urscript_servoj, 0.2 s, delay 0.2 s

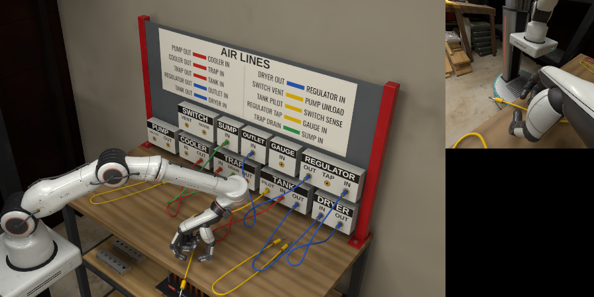R joints 45 57 56 -66 141 148, 386 -454 38, -36 -22 -91, -51 86 0, 17, tips 25 40 154, 24 94 157, 9 62 105, -14 57 94, -30 55 84. Torso joints 439. Base. Camera -499 -1284 1251, 67 53 -53, 62 -78 0
servoj([0.7844, 0.9928, 0.9745, -1.1528, 2.4680, 2.5807])
rq_move(223)
set_thumb([0.025, 0.040, 0.154])
set_index([0.024, 0.094, 0.157])
set_middle([0.009, 0.062, 0.105])
set_ring([-0.014, 0.057, 0.094])
set_little([-0.030, 0.055, 0.084])
set_torso([0.439])
set_base([0.000, 0.000, 0.0000])

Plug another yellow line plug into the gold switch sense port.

servoj([0.7835, 0.9821, 1.0032, -1.1259, 2.4334, 2.6100])
rq_move(226)
set_thumb([0.024, 0.042, 0.154])
set_index([0.024, 0.091, 0.157])
set_base([0.000, 0.000, 0.0001])
